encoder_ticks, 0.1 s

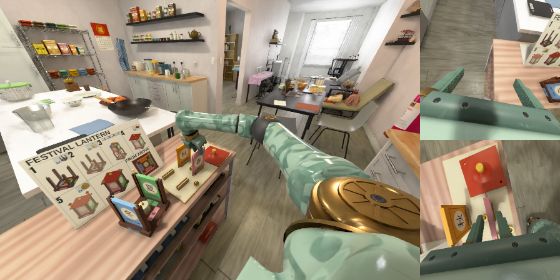R joints 87 51 -82 82 102 -115 -30, 569 -410 152, 10 -33 -94, -99 -16 -5, 28. L joints 29 80 -4 133 94 -94 -107, 466 372 293, 67 0 -74, 0 -100 1, 110. Torso joints 316. Base. Head -45 33. Camera 138 -63 572, 59 -59 -54, -71 -71 0
3040,2626,1115,2984,3205,744,1708,28,2373,2954,2006,3564,3113,977,827,110,316,0,0,2048,1537,2422

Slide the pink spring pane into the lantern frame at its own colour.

3028,2624,1114,2984,3185,759,1706,28,2372,2954,2007,3563,3113,978,826,110,316,0,0,2048,1538,2422
